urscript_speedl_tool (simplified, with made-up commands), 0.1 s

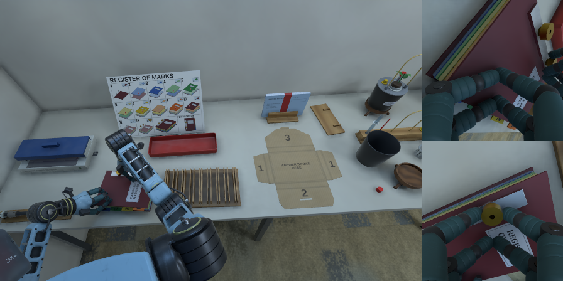R -346 840 434, -4 100 -8, 89 0 -46, 20, tips 19 -18 131, 19 18 131, -19 7 128, -19 -7 128. L -447 856 342, 47 73 49, 52 -68 52, 0, tips 19 9 129, 19 -1 122, -19 -2 122, -19 6 129. Base. Camera 909, -3 81 58, 100 3 0

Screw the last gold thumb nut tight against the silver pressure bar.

right: speedl(in_tool([-0.004, 0.000, 0.000, 0.00, -0.01, 0.02]), a=5)
right: rq_move(187)
right: set_thumb([0.000, -0.040, 0.001])
right: set_index([0.000, 0.039, 0.002])
right: set_middle([0.000, 0.063, 0.012])
right: set_ring([0.000, -0.063, 0.012])
left: speedl(in_tool([0.000, 0.000, 0.000, 0.00, 0.00, 0.00]), a=5)
left: rq_move(234)
left: set_thumb([0.000, 0.023, 0.006])
left: set_index([0.000, -0.025, 0.007])
left: set_middle([0.000, -0.022, 0.011])
left: set_ring([0.000, 0.024, 0.010])
set_base([0.000, 0.000, 0.00])
